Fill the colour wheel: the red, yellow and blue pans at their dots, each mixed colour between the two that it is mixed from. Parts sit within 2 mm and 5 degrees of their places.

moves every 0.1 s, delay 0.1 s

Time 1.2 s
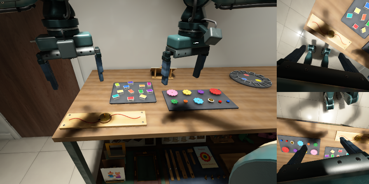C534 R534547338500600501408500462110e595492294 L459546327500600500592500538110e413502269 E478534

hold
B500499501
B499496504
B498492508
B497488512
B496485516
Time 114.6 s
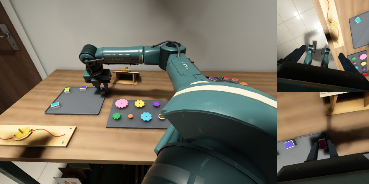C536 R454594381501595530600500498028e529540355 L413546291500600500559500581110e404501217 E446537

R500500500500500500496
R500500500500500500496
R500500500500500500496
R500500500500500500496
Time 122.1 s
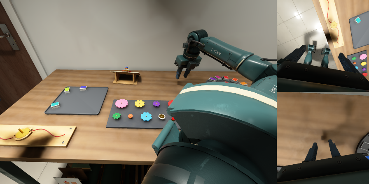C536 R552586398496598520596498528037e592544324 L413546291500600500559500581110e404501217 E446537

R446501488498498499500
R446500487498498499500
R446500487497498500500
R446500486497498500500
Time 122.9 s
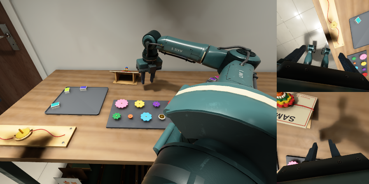C536 R505586386498599514595498533037e571540344 L413546291500600500559500581110e404501217 E446537

R447500484498498500500
R448500484497498499500
R447500484497498499500e455494516
R447499484498498500500e455492513
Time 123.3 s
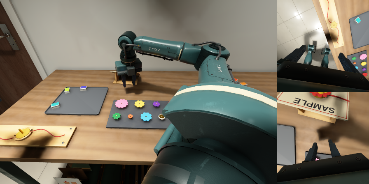C536 R480587378499599510593498536037e553539352 L413546291500600500559500581110e404501217 E446537

R446499483499498500500
R448500483498498500500
R447500482498498500500
R447500482498498500500
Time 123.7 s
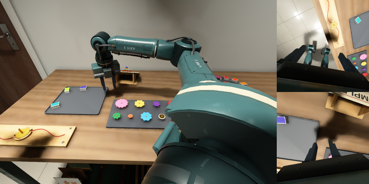C536 R459586372499600508592498538037e532537355 L413546291500600500559500581110e404501217 E446537

R447500481498498500500
R448500482498499500500
R448499482498499500500
R447500481498498500500
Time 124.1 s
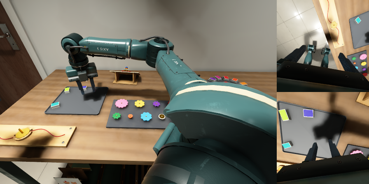C536 R436586364499600504592499540037e509536352 L413546291500600500559500581110e404501217 E446537

R448502481498498500500
R450505482498498500500
R457509484499498500500
R467512488499498500500
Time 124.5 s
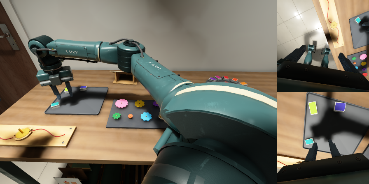C536 R414588355500600501590500543037e487537342 L413546291500600500559500581110e404501217 E446537

R479510493
R489506497
R496503499
R499501500
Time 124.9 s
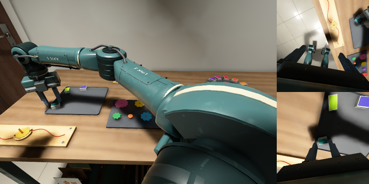C536 R406591352500600500590500544037e480539337 L413546291500600500559500581110e404501217 E446537

hold
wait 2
R501502501500500500503
R501505502
R501506502
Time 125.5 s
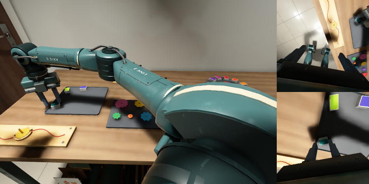C536 R407592352500600500590500544037e481539338 L413546291500600500559500581110e404501217 E446537

R501505501
R501507500
R500509500
R500506500
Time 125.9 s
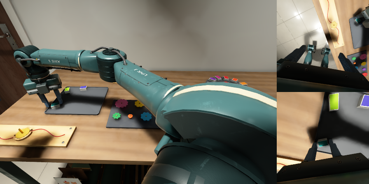C536 R407595353500600500590500544040e481541338 L413546291500600500559500581110e404501217 E446537

R500502500
hold
hold
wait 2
R500500500500500500496
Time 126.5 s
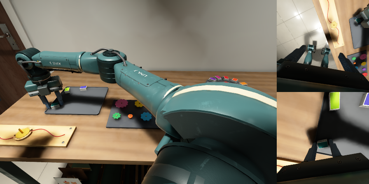C536 R407596353500600500590500544040e481541338 L413546291500600500559500581110e404501217 E446537

hold
R500500500500500500496
R500500500500500500496
R500500500500500500496
